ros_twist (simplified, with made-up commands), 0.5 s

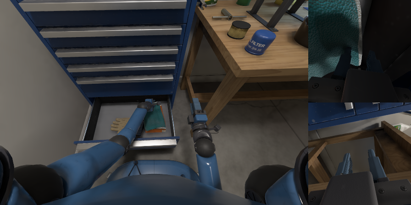R 459 -206 400, 100 0 0, 0 0 100, 36. L 685 8 70, 64 -30 -70, 75 4 66, 35. Base. Head 0 55. Camera 102 0 912, 57 0 -82, 0 -100 0

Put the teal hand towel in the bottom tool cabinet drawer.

right_twist: {linear: {x: 0.000, y: 0.000, z: 0.000}, angular: {x: 0.00, y: 0.00, z: 0.00}}
right_gripper: {position: 0.036}
left_twist: {linear: {x: 0.018, y: -0.004, z: -0.004}, angular: {x: 0.00, y: -0.10, z: 0.00}}
left_gripper: {position: 0.032}
cmd_vel: {linear: {x: 0.000, y: 0.000}, angular: {z: 0.000}}
head: {pan: 0.00, tilt: 0.00}
